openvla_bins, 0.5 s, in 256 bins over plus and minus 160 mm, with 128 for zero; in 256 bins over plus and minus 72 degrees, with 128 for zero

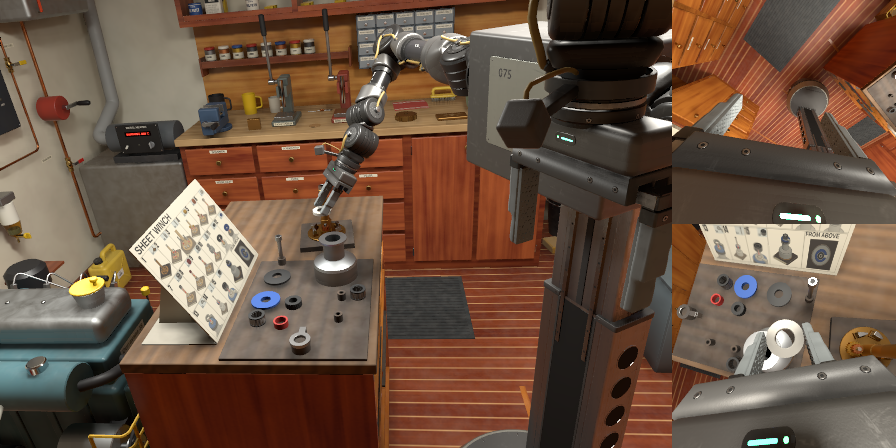R -39 -47 1391, -50 84 21, -31 -40 86, 50. L 197 28 420, 8 89 44, -39 -38 84, 110. Base. Camera 771, -9 -89 -44

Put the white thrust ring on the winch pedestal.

124 73 204 130 157 143 91 128 128 128 128 128 128 255 128 128 128
